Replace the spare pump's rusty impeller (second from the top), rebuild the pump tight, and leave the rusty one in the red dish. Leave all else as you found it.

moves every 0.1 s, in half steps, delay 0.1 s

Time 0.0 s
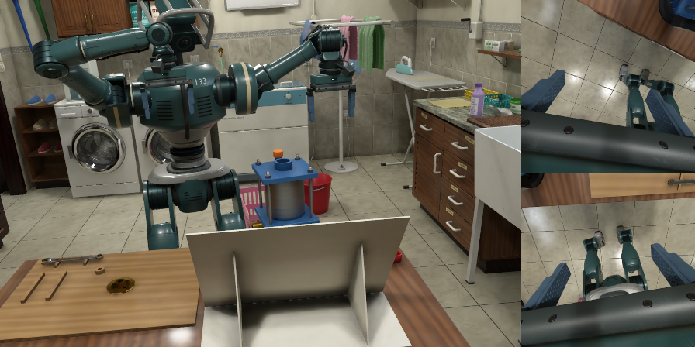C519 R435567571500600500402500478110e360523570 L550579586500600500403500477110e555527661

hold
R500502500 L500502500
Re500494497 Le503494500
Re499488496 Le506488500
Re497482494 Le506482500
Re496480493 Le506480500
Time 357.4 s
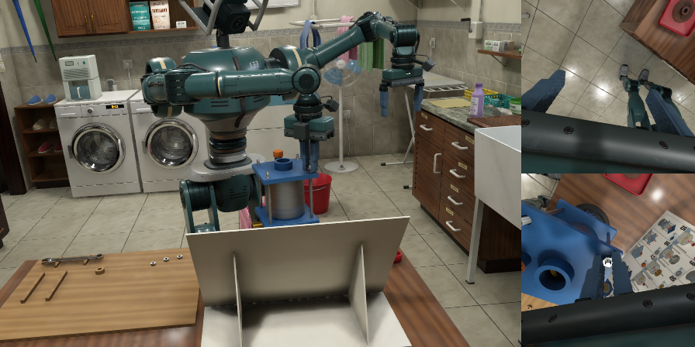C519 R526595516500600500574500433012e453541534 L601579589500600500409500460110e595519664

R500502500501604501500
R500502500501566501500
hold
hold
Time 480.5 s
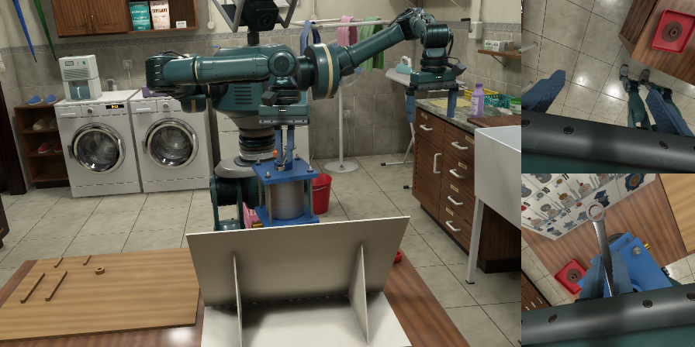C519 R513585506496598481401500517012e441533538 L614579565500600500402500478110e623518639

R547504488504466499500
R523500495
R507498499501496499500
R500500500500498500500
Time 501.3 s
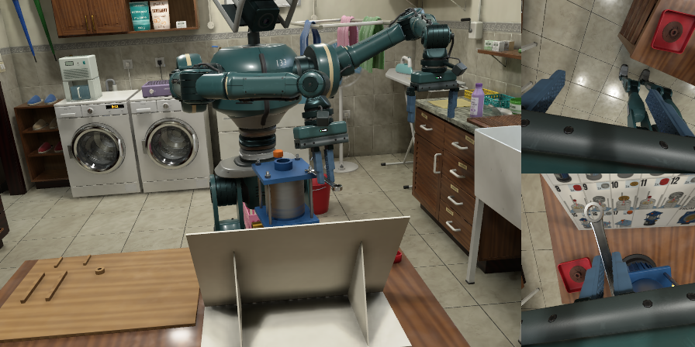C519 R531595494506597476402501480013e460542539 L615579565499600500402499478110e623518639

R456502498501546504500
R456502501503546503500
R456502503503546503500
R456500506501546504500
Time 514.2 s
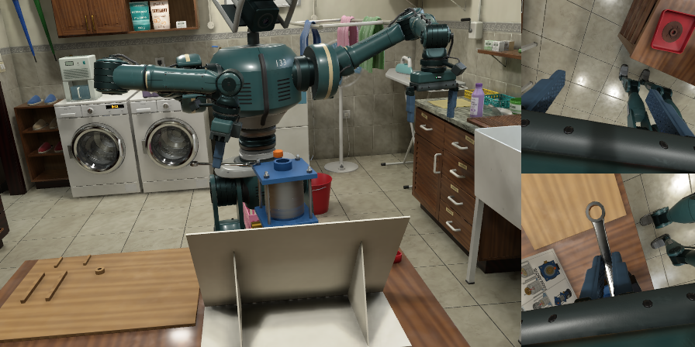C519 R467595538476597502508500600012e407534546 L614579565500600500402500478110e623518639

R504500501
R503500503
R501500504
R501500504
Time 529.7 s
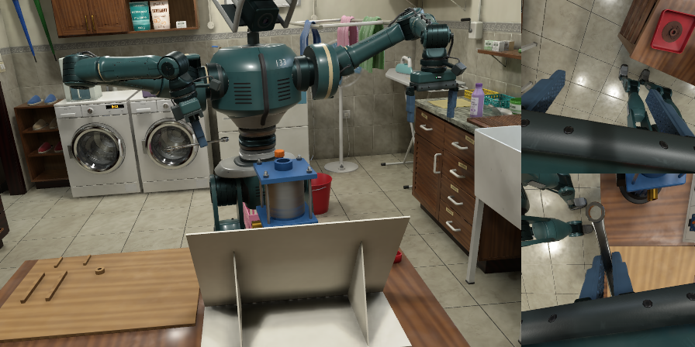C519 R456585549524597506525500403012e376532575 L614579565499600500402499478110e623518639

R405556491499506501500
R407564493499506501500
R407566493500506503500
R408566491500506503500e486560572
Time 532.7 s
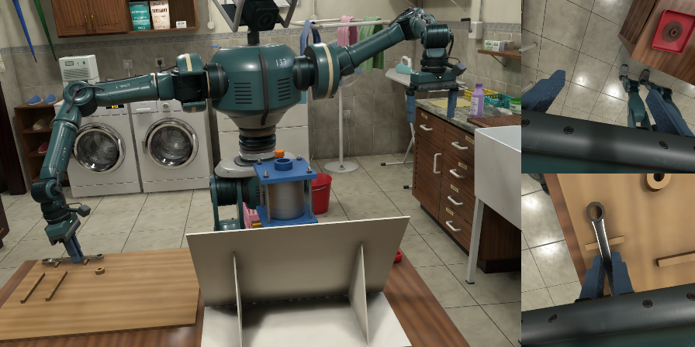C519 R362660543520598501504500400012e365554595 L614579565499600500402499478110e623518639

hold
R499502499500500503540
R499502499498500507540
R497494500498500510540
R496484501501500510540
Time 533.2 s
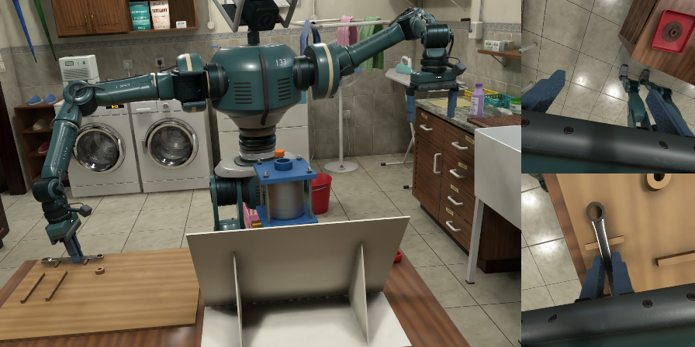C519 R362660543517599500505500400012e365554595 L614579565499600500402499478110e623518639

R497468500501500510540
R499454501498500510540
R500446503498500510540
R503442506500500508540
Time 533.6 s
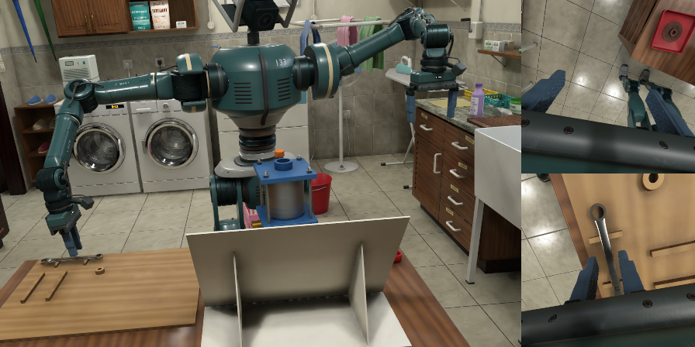C519 R362652544510600500505500400033e364553602 L614579565499600500402499478110e623518639

R508442509500500508533
R512442513501500510500
R515442516501500510500
R519446517500500508500
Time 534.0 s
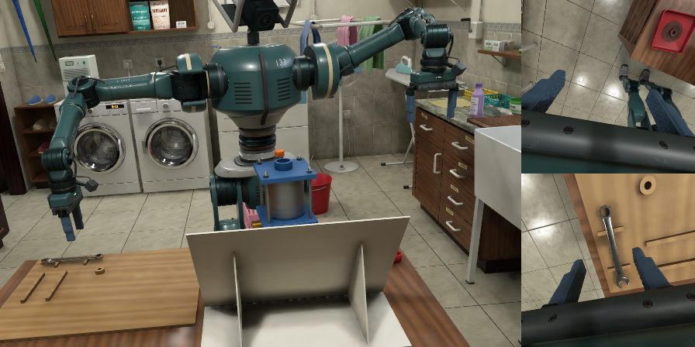C519 R364639545503600500505500400069e363552611 L614579565500600500402500478110e623518639

R522450517
R521450516
R518458513
R517466512
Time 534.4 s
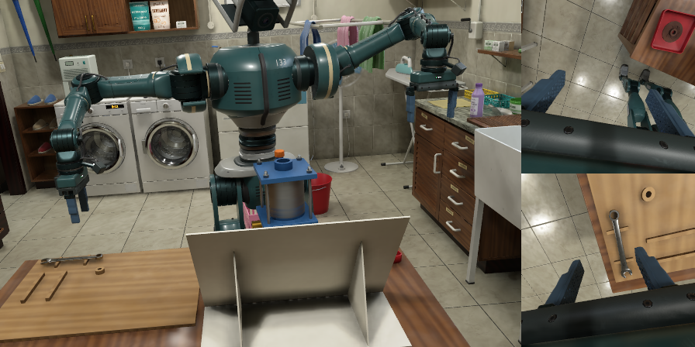C519 R368628549500600500505500400070e363550619 L614579565500600500402500478110e623518639

R513476510
R508484506500500500500
hold
R500498500
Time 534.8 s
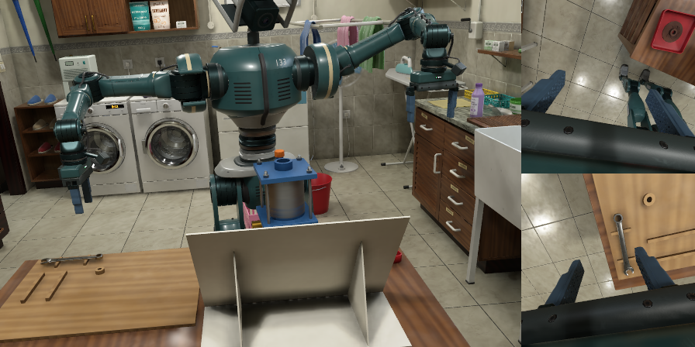C519 R371623551500600500504500400070e363550623 L614579565500600500402500478110e623518639

hold
hold
hold
hold
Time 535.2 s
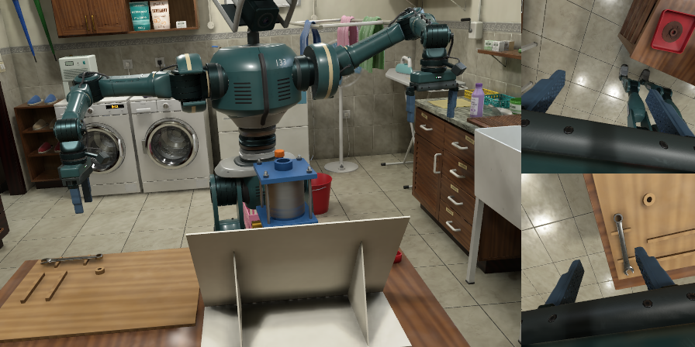C519 R371623551500600500504500400070e363549623 L614579565500600500402499478110e623518639

hold
hold
hold
hold
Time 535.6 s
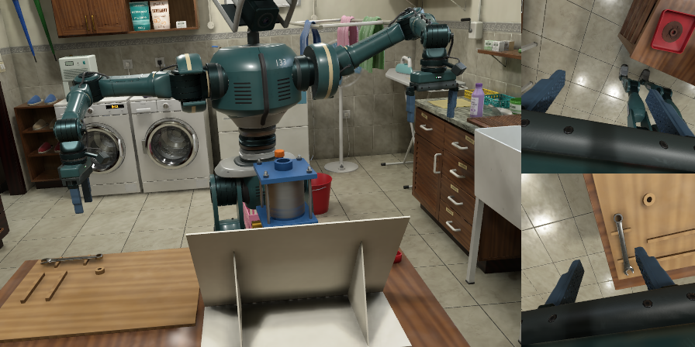C519 R371623551500600500504500400070e363549623 L614579565500600500402499478110e623518639

done
